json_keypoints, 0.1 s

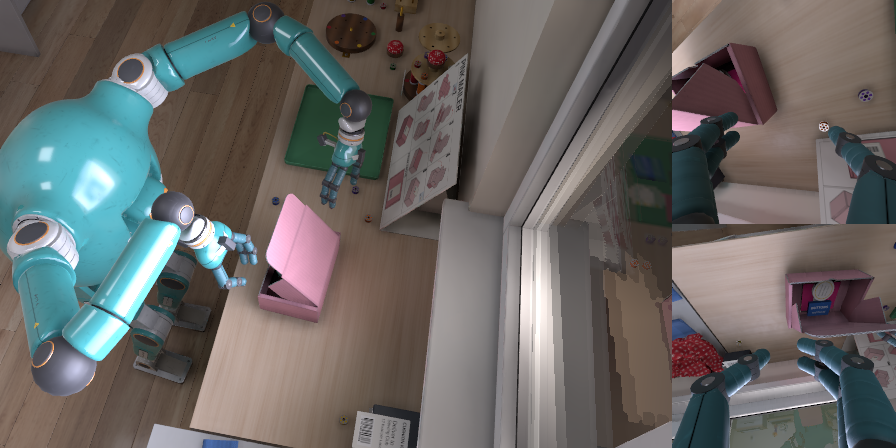R 443 -148 1105, 43 9 -90, -2 100 9, 29, tips 0 -24 145, 12 22 147, -12 22 146. L 570 185 965, -1 -35 -94, 35 88 -33, 100, tips 0 59 146, 12 -58 147, -12 -58 147. Base. Camera 725 -656 2234, -10 50 -86, 97 24 3
{"right": {"points": [391.3, -158.8, 1212.7, 443.6, -172.3, 1102.7, 442.5, -123.2, 1107.3], "thumb": [0.0, -24.1, 145.4], "index": [11.5, 22.4, 146.8], "middle": [-11.5, 22.3, 146.1]}, "left": {"points": [572.0, 227.4, 1077.9, 591.1, 237.9, 945.6, 549.8, 133.0, 985.3], "thumb": [0.0, 58.7, 145.6], "index": [11.5, -57.9, 146.7], "middle": [-11.5, -58.0, 146.7]}, "base": [0.0, 0.0, 0.000]}

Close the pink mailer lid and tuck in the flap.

{"right": {"points": [394.0, -112.6, 1223.4, 446.2, -127.7, 1113.6, 445.6, -78.2, 1117.7], "thumb": [0.0, -24.2, 145.4], "index": [11.5, 22.7, 146.9], "middle": [-11.5, 22.4, 146.0]}, "left": {"points": [613.6, 210.7, 1069.9, 622.4, 211.3, 936.1, 579.3, 111.4, 986.5], "thumb": [0.0, 59.4, 145.9], "index": [11.5, -58.2, 146.6], "middle": [-11.5, -58.4, 146.7]}}
